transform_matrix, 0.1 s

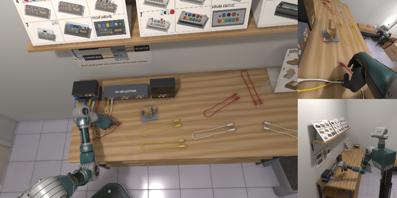R 335 -497 70, 17 -19 -97, -93 -35 -10, 11, tips 17 29 106, 17 66 108, 6 44 74, -10 40 66, -21 39 59. Base. Camera -218 -510 1276, 37 -20 -91, -65 -76 -10
matrix: 0.317 -0.932 0.175 0.335 -0.918 -0.348 -0.189 -0.497 0.237 -0.101 -0.966 0.070; gripper: 0.011; thumb: 0.017 0.029 0.106; index: 0.017 0.066 0.108; middle: 0.006 0.044 0.074; ring: -0.010 0.040 0.066; little: -0.021 0.039 0.059
base: 0.000 0.000 0.000

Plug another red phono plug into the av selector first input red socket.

matrix: 0.215 -0.975 0.064 0.304 -0.947 -0.224 -0.231 -0.500 0.240 -0.011 -0.971 0.052; index: 0.017 0.065 0.107; little: -0.022 0.039 0.059
